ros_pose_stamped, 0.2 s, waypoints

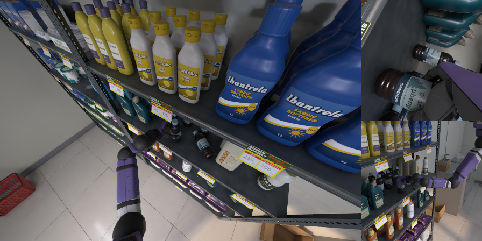R 587 288 1263, 62 -64 -46, 71 71 -4, 58, tips 14 9 123, 22 83 123, 4 81 123, -12 80 119, -28 98 101. Base. Head 33 51. Camera 263 42 1864, 52 35 -78, 55 -83 0
pose: {position: {x: 0.5865, y: 0.2881, z: 1.2628}, orientation: {x: 0.318, y: 0.792, z: -0.213, w: 0.475}}
gripper: {position: 0.0582}
thumb: {thumb_x: 0.0142, thumb_y: 0.0090, thumb_z: 0.1228}
index: {index_x: 0.0217, index_y: 0.0831, index_z: 0.1229}
middle: {middle_x: 0.0044, middle_y: 0.0813, middle_z: 0.1228}
ring: {ring_x: -0.0120, ring_y: 0.0803, ring_z: 0.1194}
little: {little_x: -0.0279, little_y: 0.0976, little_z: 0.1006}
base: {forward: 0.0000, left: 0.0000, turn_left: 0.000}
head: {pan: 0.583, tilt: 0.894}

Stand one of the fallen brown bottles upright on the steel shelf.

pose: {position: {x: 0.5865, y: 0.2881, z: 1.2627}, orientation: {x: 0.318, y: 0.792, z: -0.214, w: 0.475}}
gripper: {position: 0.0600}
thumb: {thumb_x: 0.0142, thumb_y: 0.0080, thumb_z: 0.1228}
index: {index_x: 0.0217, index_y: 0.0851, index_z: 0.1229}
middle: {middle_x: 0.0044, middle_y: 0.0833, middle_z: 0.1228}
ring: {ring_x: -0.0120, ring_y: 0.0823, ring_z: 0.1194}
little: {little_x: -0.0279, little_y: 0.0976, little_z: 0.0996}
